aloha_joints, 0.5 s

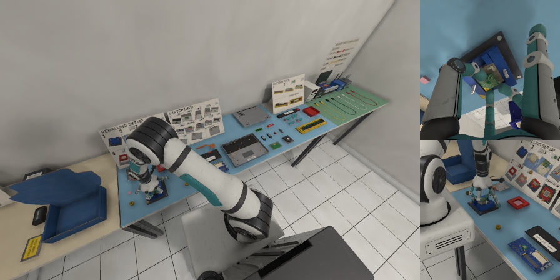R joints -43 50 102 0 28 -145, 442 353 45, 0 0 -100, -99 -12 0, 31, tips 0 -24 133, 99 -32 141, 14 20 133, -13 18 133, -100 -33 140. Torso joints 775. Base. Camera 13 160 916, 59 -25 -77, -39 -92 0
[-0.745, 0.876, 1.781, 0.003, 0.487, -2.523, 0.20, 0.000, -0.024, 0.133, 0.099, -0.032, 0.141, 0.014, 0.020, 0.133, -0.013, 0.018, 0.133, -0.100, -0.033, 0.140, 0.775, 0.000, 0.000, 0.000]

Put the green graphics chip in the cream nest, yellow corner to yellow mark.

[-0.742, 0.883, 1.776, 0.003, 0.485, -2.551, 0.10, 0.000, -0.018, 0.130, 0.100, -0.032, 0.140, 0.011, 0.015, 0.130, -0.012, 0.013, 0.130, -0.101, -0.033, 0.139, 0.775, 0.000, 0.000, 0.000]
